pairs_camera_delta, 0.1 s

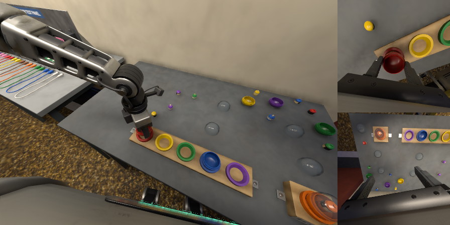R 372 -69 161, 0 63 77, -98 -14 11, 110. L -95 58 427, 0 64 77, 46 69 -56, 58. Base. Head 10 51. Camera 430, 0 -63 -77

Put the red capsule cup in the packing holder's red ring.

R: position x=+0 y=+0 z=+0 | L: position x=-3 y=+9 z=+9 grip=-4 | base forward=+0 left=+0 turn_left=+0.0 | head pan=-0.1 tilt=-0.1
